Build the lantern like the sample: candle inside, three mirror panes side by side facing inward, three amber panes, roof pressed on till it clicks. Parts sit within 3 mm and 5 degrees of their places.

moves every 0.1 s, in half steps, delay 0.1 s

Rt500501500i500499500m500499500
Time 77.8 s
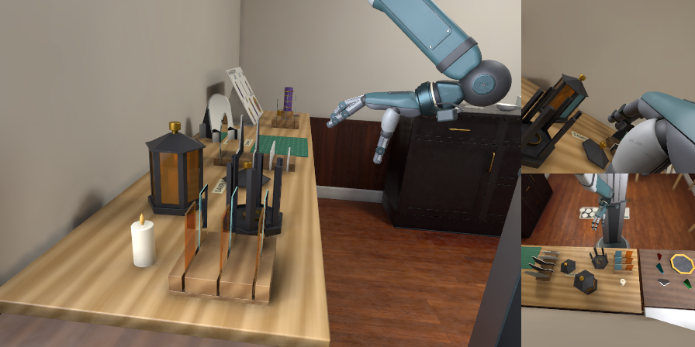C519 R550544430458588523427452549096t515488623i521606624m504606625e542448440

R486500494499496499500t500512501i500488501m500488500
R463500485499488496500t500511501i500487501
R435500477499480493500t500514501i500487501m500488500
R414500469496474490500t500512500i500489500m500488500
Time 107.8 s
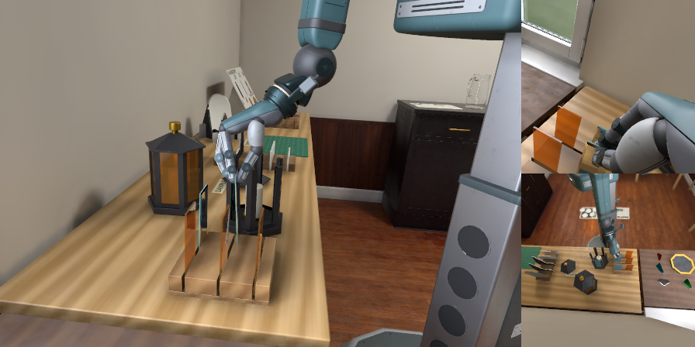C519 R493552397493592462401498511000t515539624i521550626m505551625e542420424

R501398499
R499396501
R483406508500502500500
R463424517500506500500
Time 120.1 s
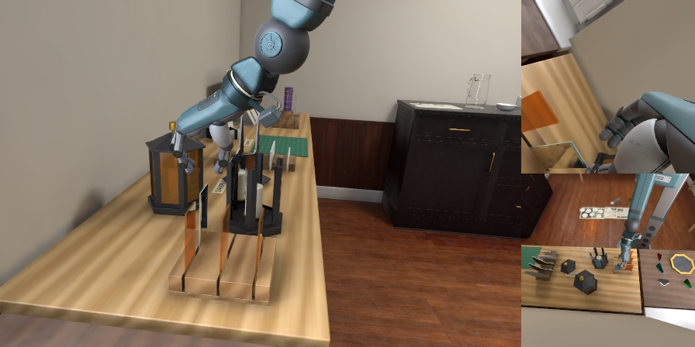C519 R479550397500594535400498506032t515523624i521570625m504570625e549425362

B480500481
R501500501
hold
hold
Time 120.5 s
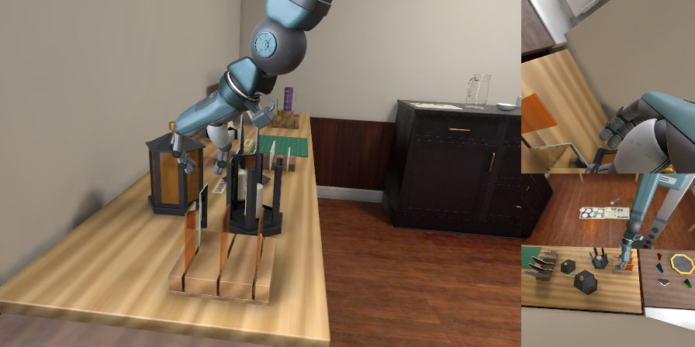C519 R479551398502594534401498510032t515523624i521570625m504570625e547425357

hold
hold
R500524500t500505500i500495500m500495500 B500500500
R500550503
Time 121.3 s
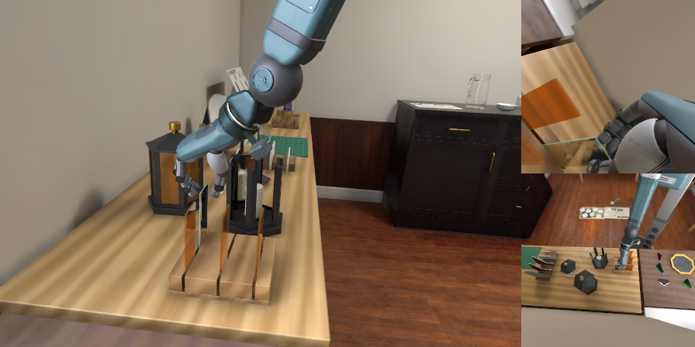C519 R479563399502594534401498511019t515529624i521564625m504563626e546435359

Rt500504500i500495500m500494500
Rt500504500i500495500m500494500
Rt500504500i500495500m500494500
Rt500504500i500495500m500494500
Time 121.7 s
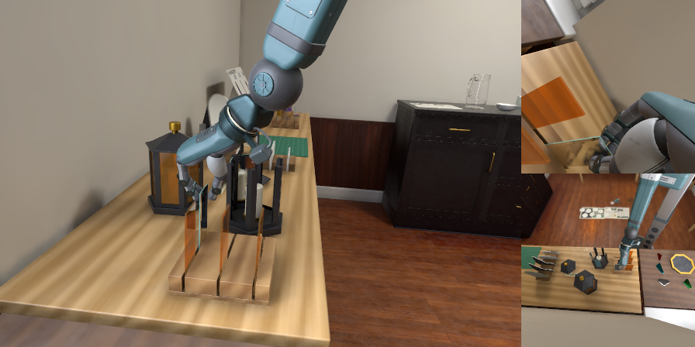C519 R479563399502594534401498511008t516534624i521558625m504556626e546437359

Rt499504500i500495500
Rt499504500i500495500m500499499
hold
Rt502517494i499489495m500492496
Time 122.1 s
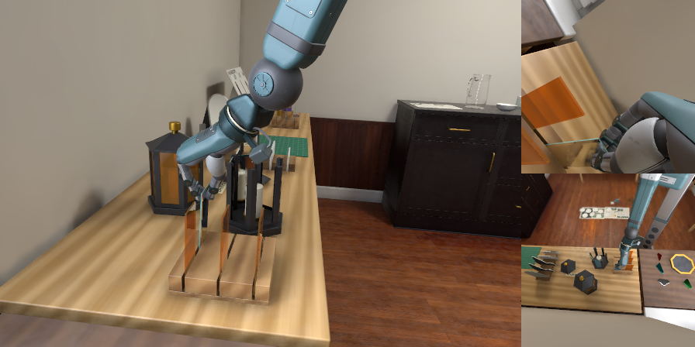C519 R479563399502594534401498511001t515537625i521553626m504553626e546437359

Rt505533483i498478488m501486493
Rt507544471i498471481m501482490
R500496500t507542472
R501478499t506542472i497471482m499482490
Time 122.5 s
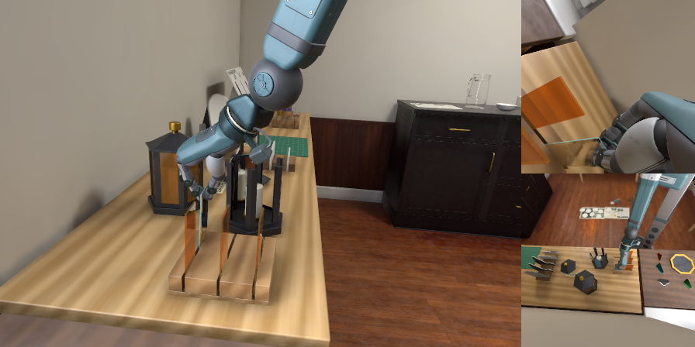C519 R479563399502594534401498511000t516540624i521551625m506551625e546437359

R503456500
R501438501
R501428501
R501410501
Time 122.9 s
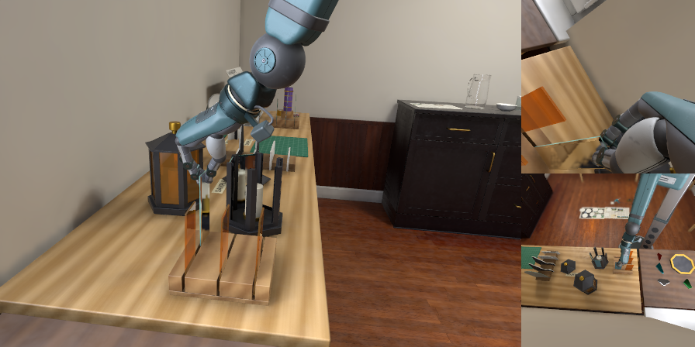C519 R479553398502594534401498511000t516540623i521551625m504551625e547430358

R501396501
R500388500
R506392497
R527414482500502503500
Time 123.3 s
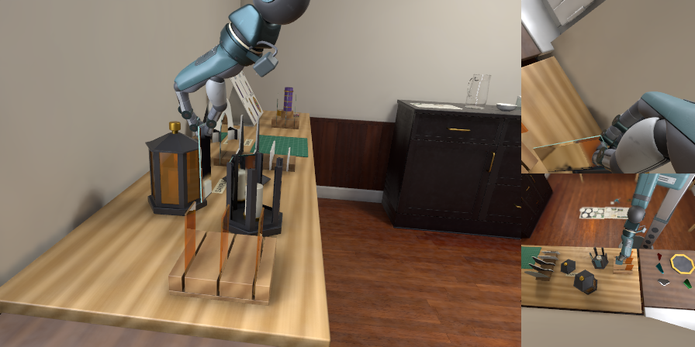C519 R479532398501594534401497511000t516540623i521551625m504551625e551412356

R550442465500504506500
R556472462499504507500
R547490468
R527502482500502503500
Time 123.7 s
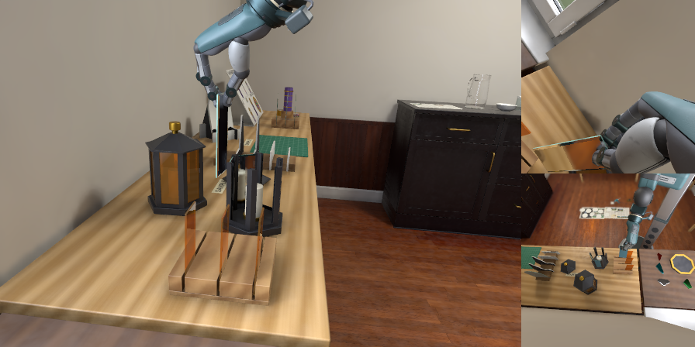C519 R488521392498594534401493513000t516540623i521551625m504551625e558398351

R509502494
hold
hold
hold
B503500502
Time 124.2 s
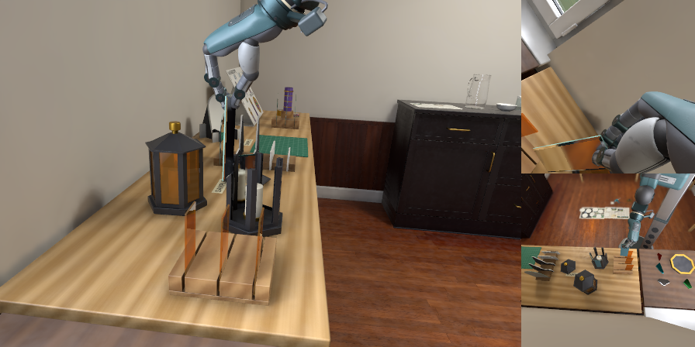C519 R490521390497594534401492514000t516540623i521551625m504551625e559396351

B508500506
B515500512
B521500517
B527501521
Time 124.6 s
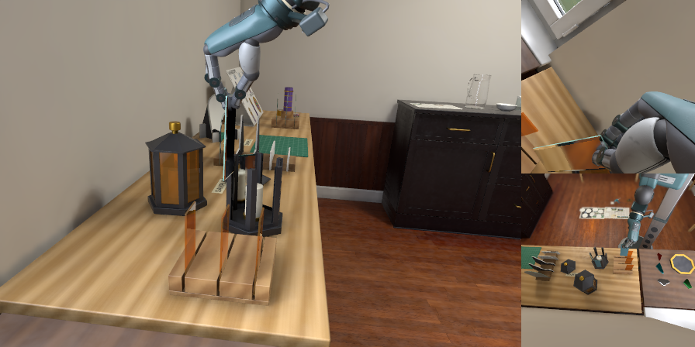C519 R490521391497594534401492512000t516540623i521551625m504551625e560396352

B532501525
B538501529
R500498500500500500500 B543501532
B548502537
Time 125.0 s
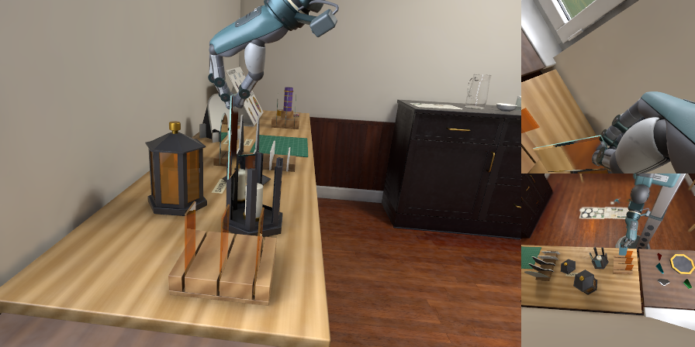C519 R492521393494594533400493505000t516540623i521551625m504551625e564396360

R500500500 B552502541
B557502544
R500500500 B561503546
B565503550
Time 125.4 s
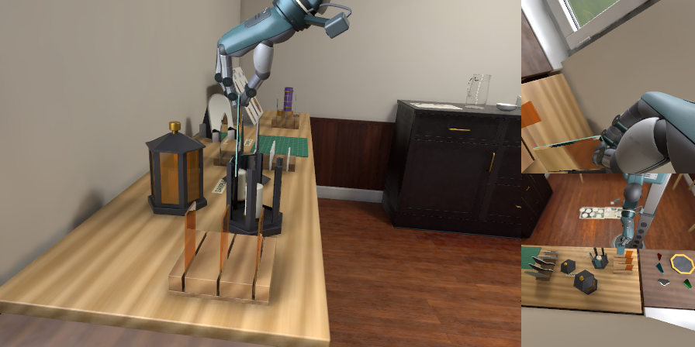C519 R494521396491594532401493493000t516540623i521551625m504551625e569396372

B567503551
B569503553
B572504557
B574504557
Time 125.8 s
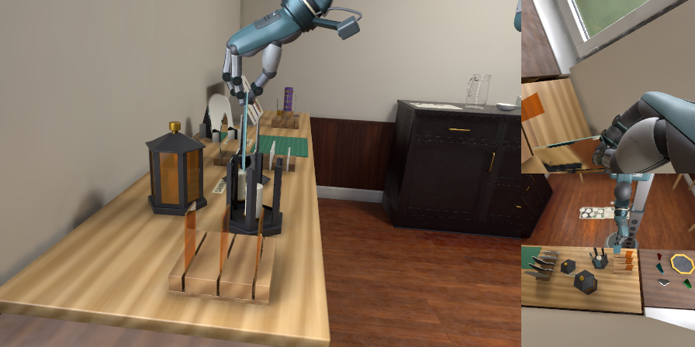C519 R496521402485594530403492476000t516540623i521551625m504551625e575396394

Ri497470481 B575504557
R500500500 B575504557
B576504559
B576504558
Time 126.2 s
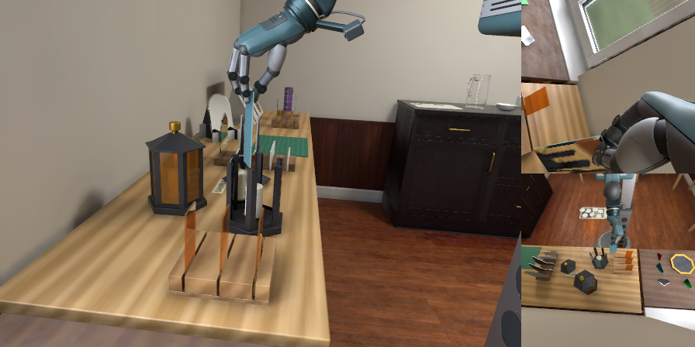C519 R497521408481594527408492461000t516540623i521551625m504550625e576396409

B575504558
B574504557
B571504554
B569504553
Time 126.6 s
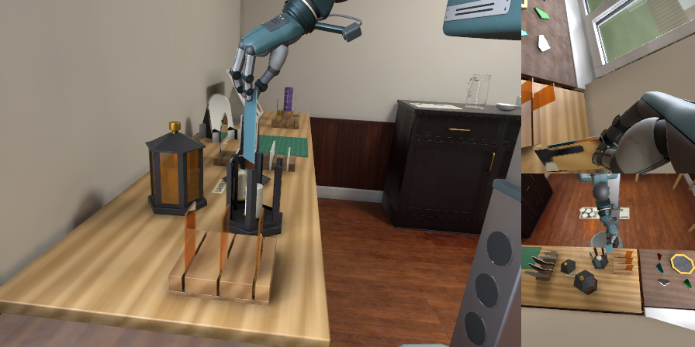C519 R497521414476594524416492446000t516540623i521551625m504550625e575396429

B567504551
B563503547
Rt505541474 B559503544
B555503542
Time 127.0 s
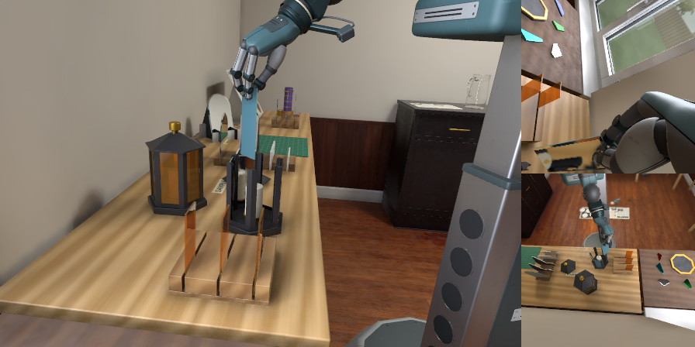C519 R497521420473594520425492434000t516540623i521551625m504550625e571396446

B551503539
B546502533
B541502529
R500500500 B536502526
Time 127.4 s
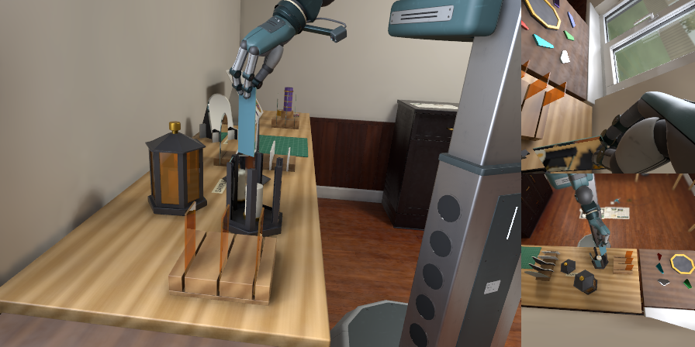C519 R495521424471594516434492425000t515540623i521551625m504550625e567396459

B530501522
B524501515
R501498501 B518501512
B513501509
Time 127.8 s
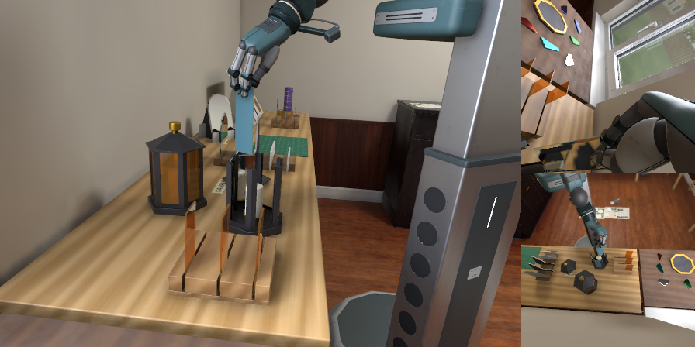C519 R494521427470594514439492421000t515540623i521551625m504550625e563396467

B506501504
hold
hold
hold
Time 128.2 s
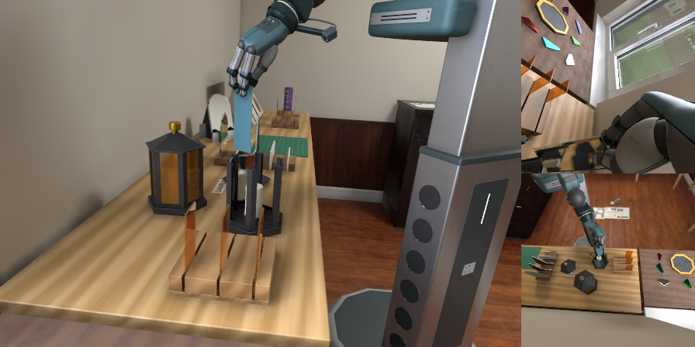C519 R493521429469594514440492420000t515540623i521551625m504550625e562396469

hold
R499500501
hold
hold
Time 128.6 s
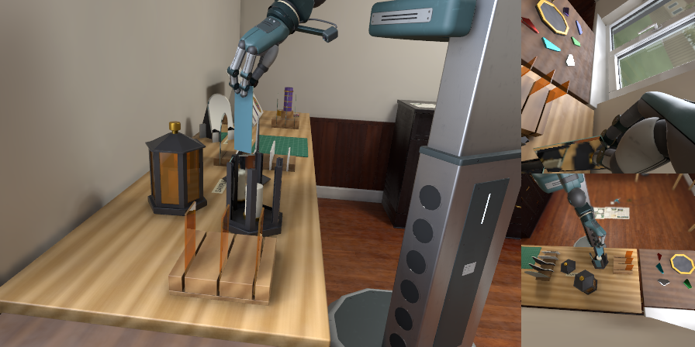C519 R494521428469594514440492420000t515540623i521551625m504550625e562396469

hold
hold
R503504492503494503500 B500500500
R503508483506488506500
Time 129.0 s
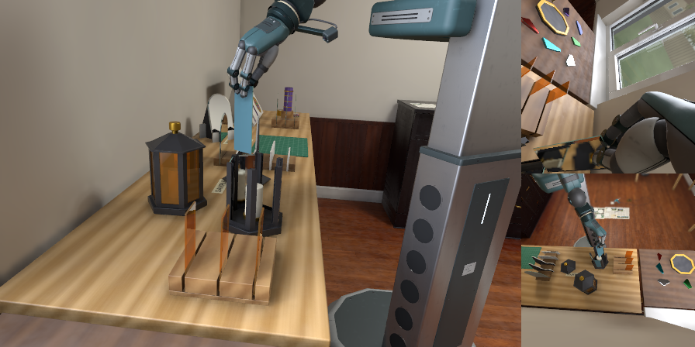C519 R494521428469594514441493420000t515540623i521551625m504550625e562396469

R504510476507486507500
R504512476507486507500
R504518482506488506500
R503520489504492504500
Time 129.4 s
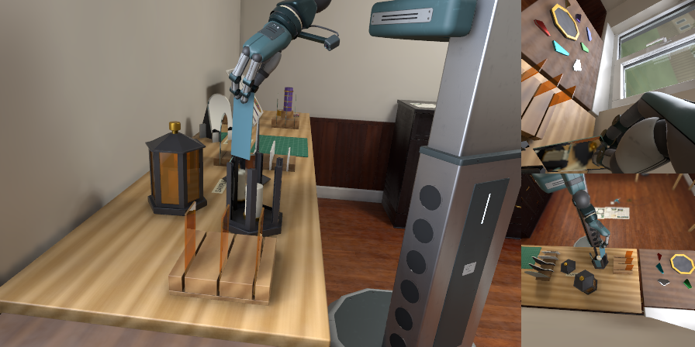C519 R494524423463592515449494414000t515540623i521551625m504550625e561398466

R503516494
R503512497
R504508499
R506504497500498500500
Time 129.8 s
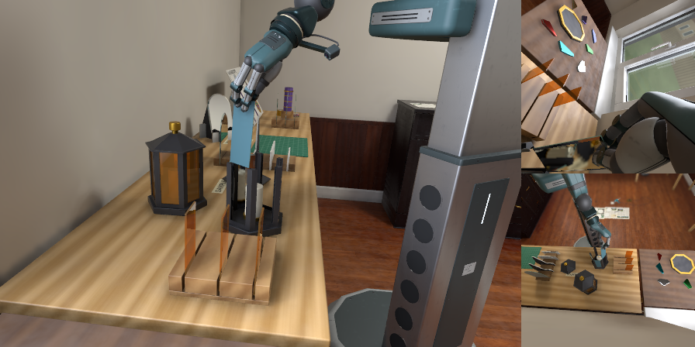C519 R495527422462591515452495413000t515540623i521551625m504550625e560401464

R507502496
R507502496
R504506499
R501508501
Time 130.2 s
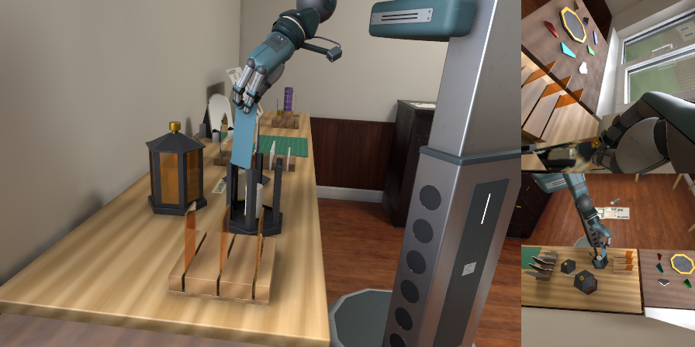C519 R496528421461591515453495412000t515540623i521551625m504550625e560402464

R497508503499502499500
R494510503497504497500
hold
R499502501
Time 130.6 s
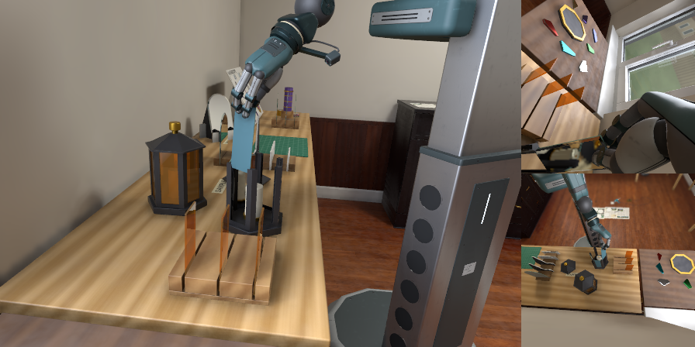C519 R495530422463592515451494413000t515540623i521551625m504550625e559403463

hold
hold
R499520501499504499500
R496544501496506496500
R494562503496508496500
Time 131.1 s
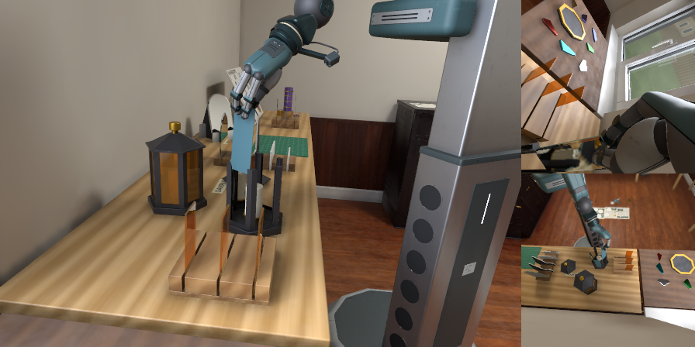C519 R495532422463592515450494414000t515540623i521551625m504550625e559405463

R494568503496508496500
R497574503496506496500
R499576501
R500570500
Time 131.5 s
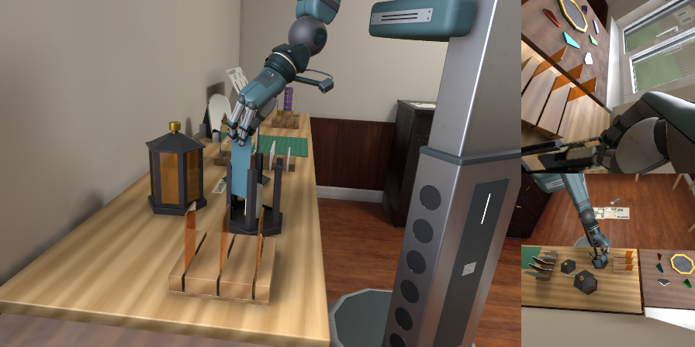C519 R494546423467593514445494417000t515540623i521551625m504551625e554417461

R500558500500500500500
R500542500
R501528499
R501516499
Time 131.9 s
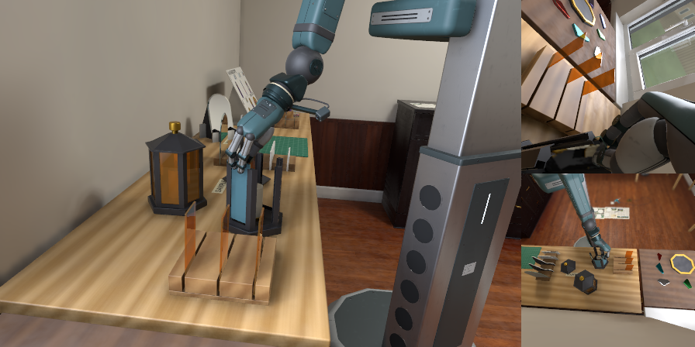C519 R494559423468594514445494417000t515540623i521551625m504551625e551428459

hold
hold
hold
R500498500t503533483i498476487m502486492
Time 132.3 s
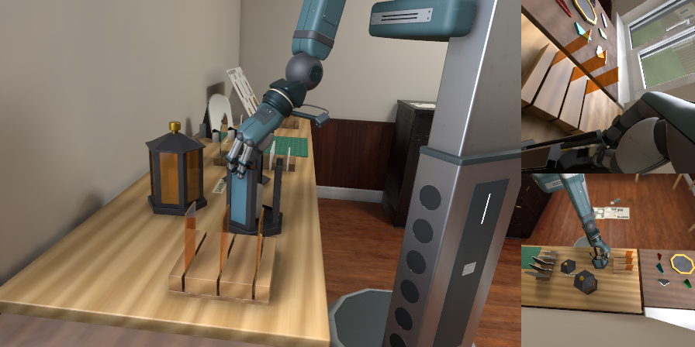C519 R494561423467593514445493417000t515540623i521551625m503551625e551430459

Rt501512496i499492497m501495498
R500496500t500499500i500501500m500501500
R500492500t500497500i500503500m500503500
R501470501t500496499i500505499m500505499
R501448501499502499500t500484500i500518500m500520499
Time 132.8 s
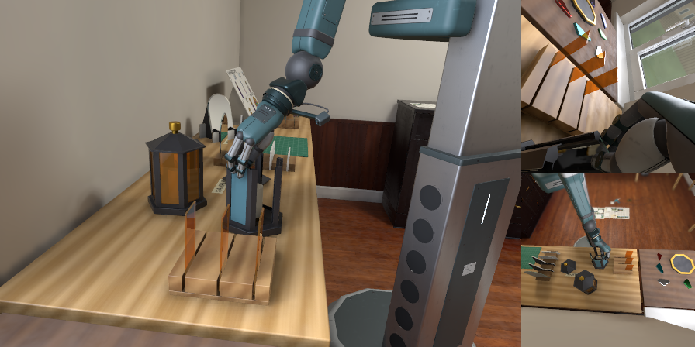C519 R494560422468594514445494417001t515536624i521553625m503553626e551429459

R499442499492512494500t501484500
R499456496485520487500t500490500m501513500
R497476494480526486500t500498500i500504500m501503500
R494492494479528484500
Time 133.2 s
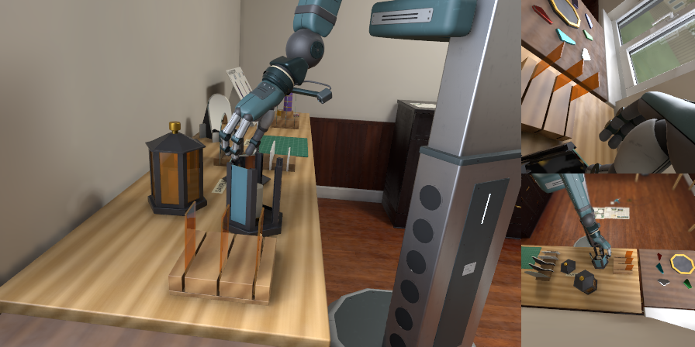C519 R494549422474596510437491423033t515522624i521570625m504571625e553420460

R494500494478530483500
R497502494476530484500
R499502496476530484500
R497500494479530484500
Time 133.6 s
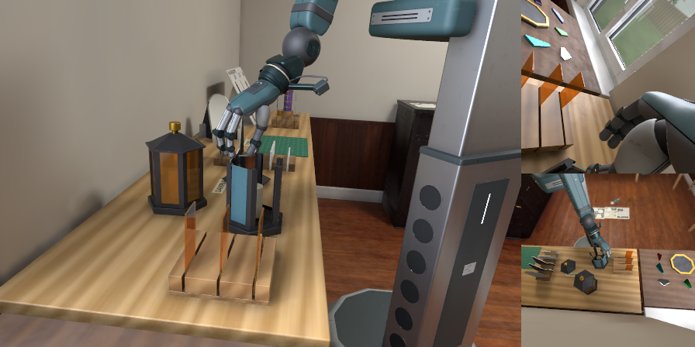C519 R493549420486599498420488441032t515523624i521570625m504570625e552420461

R497500494479530484500
R497502494478530486500
R499502496478530486500
R499502496478528486500
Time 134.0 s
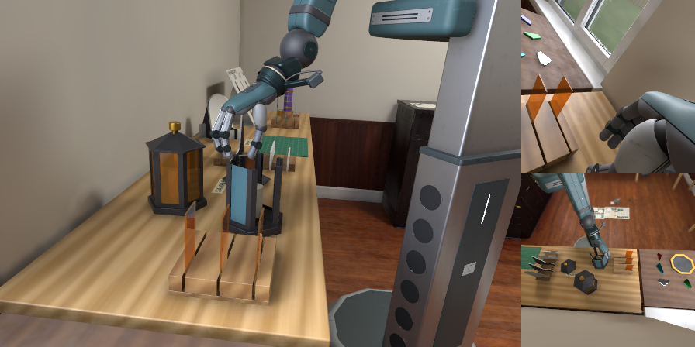C519 R493550418496598483408490462032t515523624i521570625m504570625e552421461

R499502496479528484500
R499504496480528486500
R499502496483522489500
R499502499487516493500
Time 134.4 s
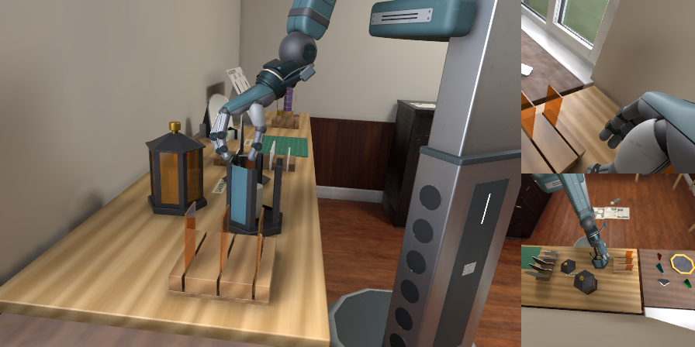C519 R493550417502595468402496482032t515523624i521570625m504570625e551422461

R500500500493508496500
hold
R500498500500500500500
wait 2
R500500500 B494500497
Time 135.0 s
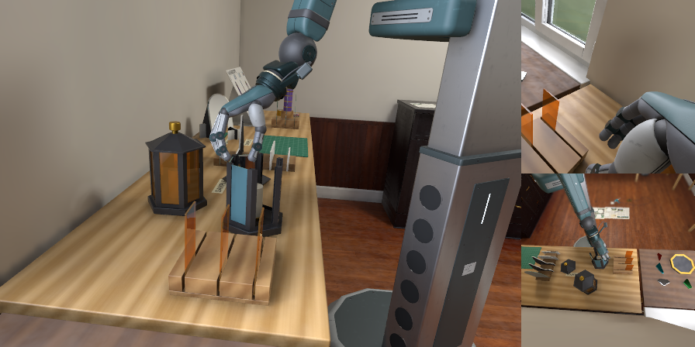C519 R493550416502593464401498488032t515523624i521570625m504570625e551423461

B483500493
B471500489
B460500486
B451501481
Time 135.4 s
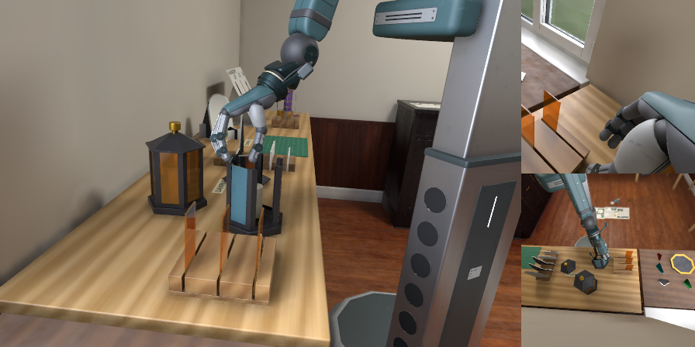C519 R494550414502593464401498490032t515523624i521570625m504570625e553423457

B443501477
B438501475
R500500500 B434501474
B432502471
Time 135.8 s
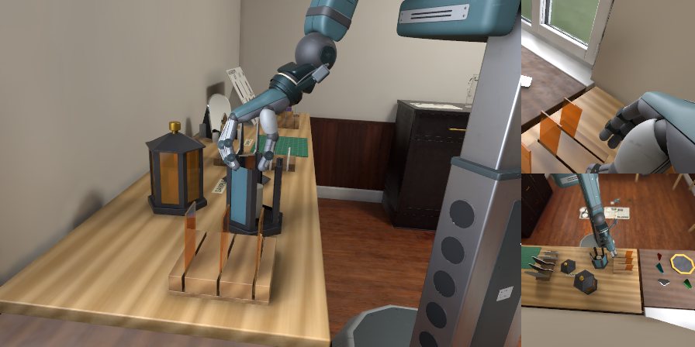C519 R498550401499593464400498496032t515523624i521570625m504570625e560423441

B433502472
B437501474
B443501478
B450501479
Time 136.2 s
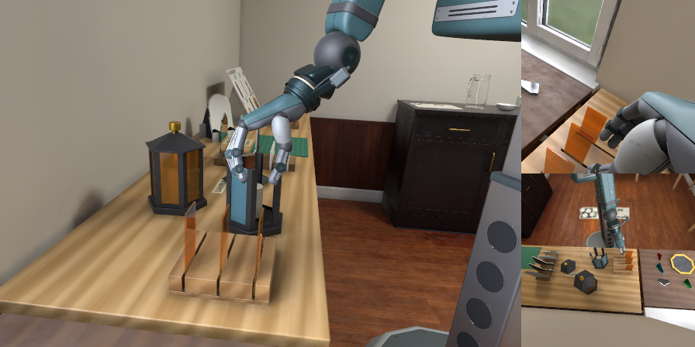C519 R503550386496593465400498504032t515523624i521570625m504570625e567423421

B460501482
R500500500 B471500488
B482500493
hold
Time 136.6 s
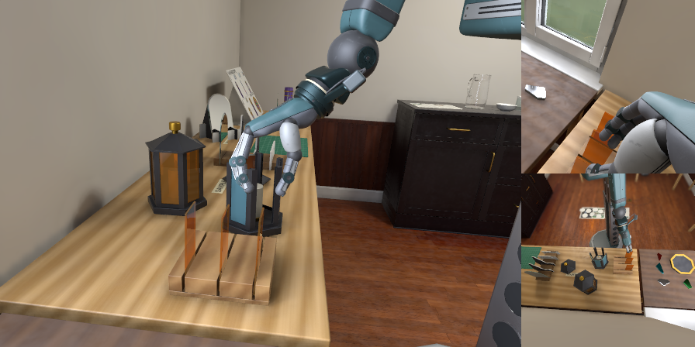C519 R505550376495593465400498509032t515523624i521570625m504570625e571423408

R500498503
hold
hold
hold
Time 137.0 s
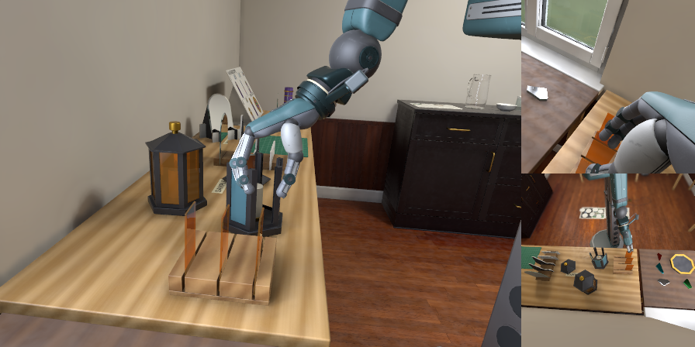C519 R505550376494593465400498510032t515523624i521570625m504570625e571423406

hold
hold
hold
hold
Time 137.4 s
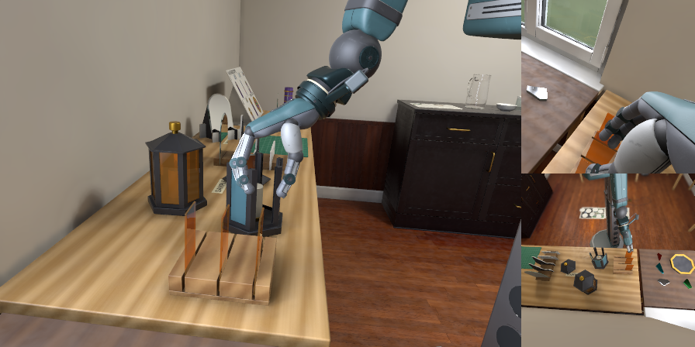C519 R505550375494593465401498510032t515523624i521570625m504570625e571423407

R499526501t500502500i500498500m500498500
R497550503t500505500i500496500m500496500
R497562503i500496500m500496500
R496554501499502501500t500504500i500496500m500496500
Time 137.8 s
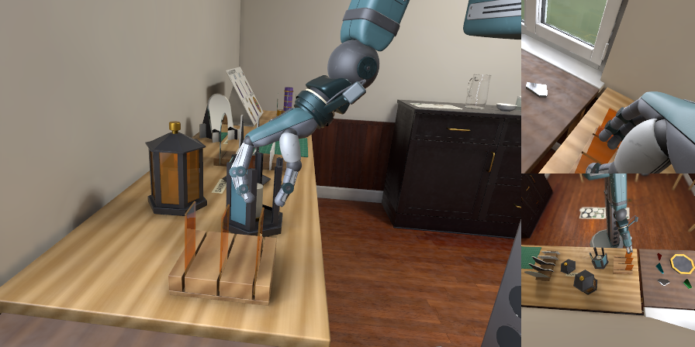C519 R504555376495593465401498510028t515525624i521569625m504569625e570428406

R499534501t500503500i500496500m500496500
Rt500503500i500496500m500496500
Rt500503500i500496500m500496500
Rt500503500i500495500m500496500
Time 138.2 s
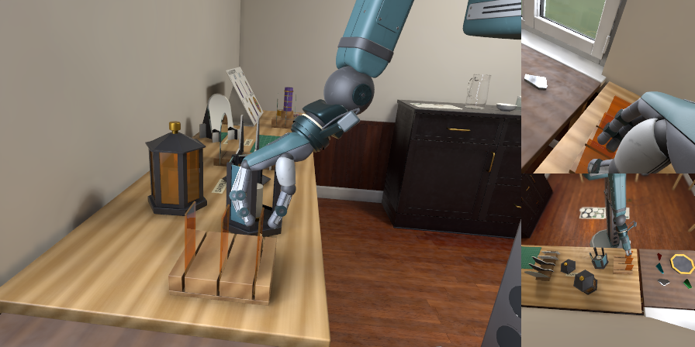C519 R504563376494593464401497511019t515530624i521564625m504564625e569435406

Rt500503500i500495500m500496500
Rt500503500i500495500m500496500
Rt500503500i500495500m500495500
Rt500503500i500495500m500495500
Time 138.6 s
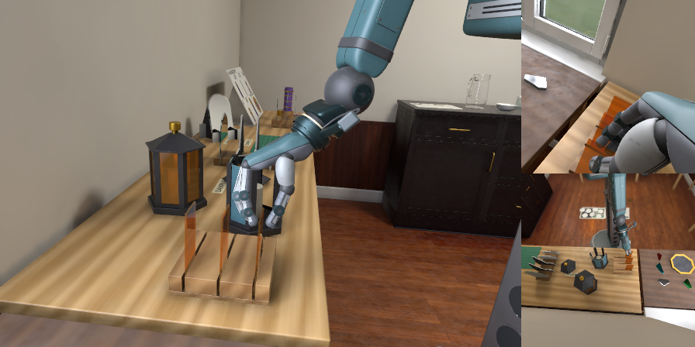C519 R504563376494593464401497511010t515533624i521558625m504559625e569435406

Rt500504500i500495500m500495500
Rt500504500i500495500m500495500
Rt500504500m500496500
Rt500507498i500494498m500498499
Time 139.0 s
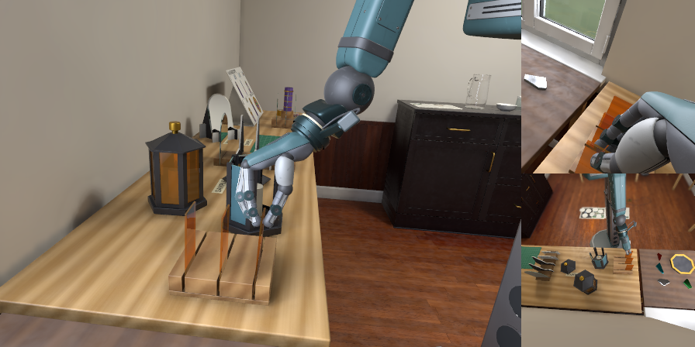C519 R504563376494593464401497511001t515537624i521553626m504553625e569435406

R501496501t503525489i499483491m500493495
R501478501t506539477i498473484m501487492
R500454500t507542472i498469480m501485490
R501436499t507542473i499469481m502485491
